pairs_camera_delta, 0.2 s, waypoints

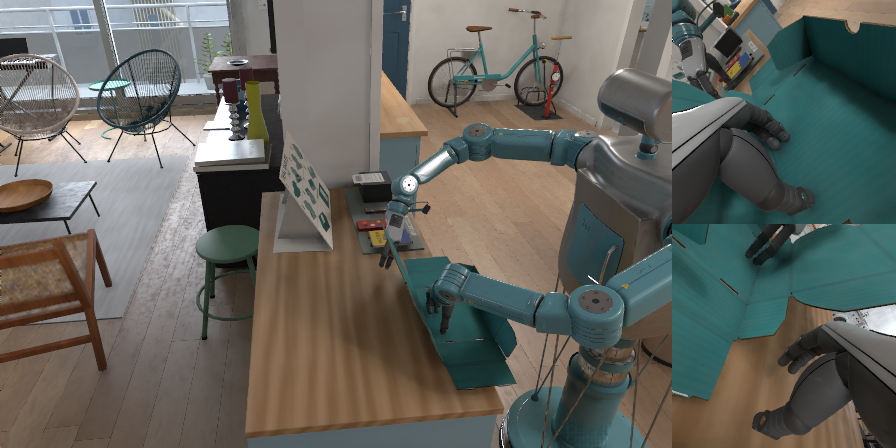R 155 103 1499, -21 86 46, -24 42 -88, 62, tips 15 8 124, 21 85 126, 4 86 125. L 265 244 1283, 1 86 51, 11 50 -86, 62, tips 15 -8 124, 22 -86 126, 4 -85 125. Base. Camera 1737, -2 -86 -50

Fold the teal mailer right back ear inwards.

R: position x=+23 y=+12 z=-9 rotation rx=+0.7 ry=-2.8 rz=-1.8 grip=-1 thumb thumb_x=+0 thumb_y=+0 thumb_z=+0 index index_x=-1 index_y=+0 index_z=+0 middle middle_x=+0 middle_y=+0 middle_z=+0 | L: position x=+1 y=+15 z=+5 rotation rx=-1.4 ry=+0.2 rz=-0.3 grip=-3 thumb thumb_x=-2 thumb_y=-4 thumb_z=+0 index index_x=+0 index_y=+3 index_z=+0 middle middle_x=-1 middle_y=-5 middle_z=+1 | base forward=+0 left=-1 turn_left=+0.0
